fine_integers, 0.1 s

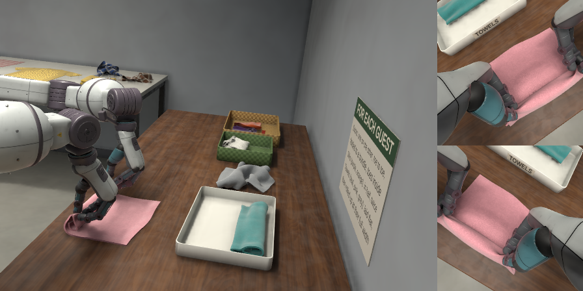R 787 -16 852, -50 9 -86, 86 9 -49, 0, tips 22 44 154, 30 64 155, 6 62 154. L 793 163 853, -51 -7 -86, -85 14 50, 0, tips 21 -44 155, 30 -62 155, 6 -61 153. Base. Camera 1219 -923 1402, -10 94 -33, 99 14 9
78708,-1635,85212,-18182,-19480,3968,0,2179,4407,15426,3010,6428,15533,604,6175,15390,79285,16286,85304,17662,-19863,-4090,0,2126,-4364,15451,3044,-6187,15455,624,-6096,15306,0,0,0

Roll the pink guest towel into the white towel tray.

79325,-1684,84563,-17821,-19232,4336,47,2277,6087,14869,2908,5253,15063,607,5831,15231,79821,16259,84659,17299,-19634,-4444,0,2270,-6230,14884,2911,-5424,15129,604,-5932,15209,9,6,1
